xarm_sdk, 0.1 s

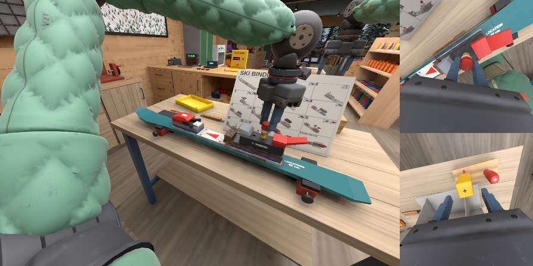R 972 -91 1115, -1 0 -100, 5 -100 0, 68. L 538 66 1026, 0 0 -100, -71 -70 0, 29. Base. Camera 137 49 1222, 70 45 -55, 54 -84 0
right.set_servo_cartesian([972.2, -90.8, 1115.3, -180.0, 0.4, 3.1])
right.set_gripper_position(525)
left.set_servo_cartesian([537.9, 65.7, 1025.7, 179.8, -0.1, -45.3])
left.set_gripper_position(223)
base.move(0.0, 0.0, 0.0)

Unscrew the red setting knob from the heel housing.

right.set_servo_cartesian([972.0, -91.0, 1115.6, -180.0, 0.4, 3.1])
left.set_servo_cartesian([537.9, 65.7, 1026.4, 179.8, 0.2, -17.6])
left.set_gripper_position(154)
base.move(-0.1, 0.0, 0.0)
